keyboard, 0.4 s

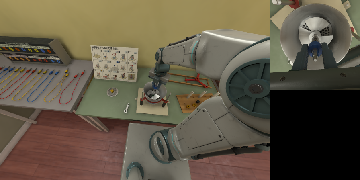R 137 463 364, 0 100 0, 81 0 -58, 25. Base. Camera 651, 0 81 59, 100 0 0

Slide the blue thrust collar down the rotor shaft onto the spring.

> f10 x9
